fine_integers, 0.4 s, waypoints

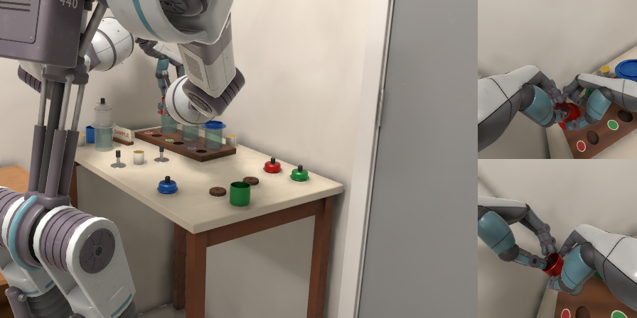R 856 433 115, 32 87 -37, 94 -35 0, 30, tips 22 22 153, 23 89 155, 9 56 79. L 856 439 165, -1 0 -100, -93 37 1, 16, tips 21 -39 153, 34 -76 154, 9 -76 154. Base. Camera -803 -813 581, 82 48 -30, 51 -86 4
85569,43310,11501,-17853,-12375,-12079,3012,2168,2184,15292,2267,8868,15492,858,5604,7874,85622,43869,16516,17533,-25905,-99,1626,2112,-3900,15326,3371,-7553,15427,919,-7579,15444,0,0,0

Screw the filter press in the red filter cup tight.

85614,43285,11293,-17873,-12392,-12056,1488,2113,3458,15108,2422,7493,15153,860,5614,7876,85522,43850,16573,26462,-16848,-90,1471,2112,-4100,15326,3370,-7562,15426,899,-7577,15404,2,19,0
